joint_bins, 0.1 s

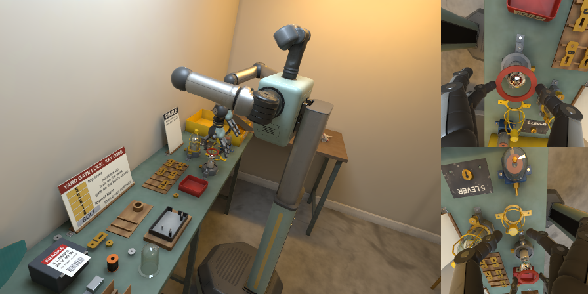R joints 94 44 -102 128 -81 -4 -13, 400 -182 182, -1 0 -100, -99 -11 1, 42, tips 0 -31 145, 23 103 129, 0 29 146, -23 103 129. L joints 96 9 -111 121 -70 -5 34, 346 9 146, 0 0 -100, 97 25 0, 68, tips 0 47 145, 23 -78 145, 0 -39 147, -23 -79 145. Torso joints 876. Base. Camera -190 1159 824, 35 -82 -46, -87 -47 16

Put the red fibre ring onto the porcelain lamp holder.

128 128 128 128 128 128 128 86 128 128 128 128 128 128 128 128 128 128 128 128 126 128 126 127 129 126 127 108 128 128 128 128 128 128 128 128 128 128 128 128 128 128 128 128
